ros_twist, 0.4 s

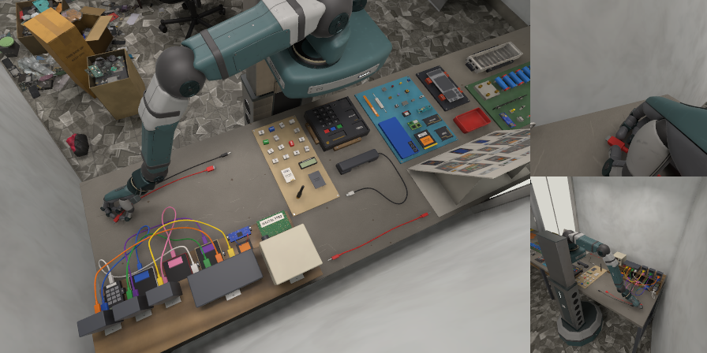R 153 -691 799, 55 -43 -72, -62 -79 0, 4, tips 18 32 106, 18 60 108, 7 43 74. Base. Camera 520 -355 1690, -33 18 -93, 40 92 3

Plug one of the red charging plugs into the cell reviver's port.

twist: {linear: {x: 0.000, y: 0.000, z: 0.000}, angular: {x: 0.00, y: 0.00, z: 0.00}}
gripper: {position: 0.002}
thumb: {thumb_x: 0.000, thumb_y: 0.002, thumb_z: -0.004}
index: {index_x: -0.001, index_y: -0.001, index_z: -0.004}
middle: {middle_x: 0.000, middle_y: -0.001, middle_z: -0.006}
cmd_vel: {linear: {x: 0.000, y: 0.000}, angular: {z: 0.000}}
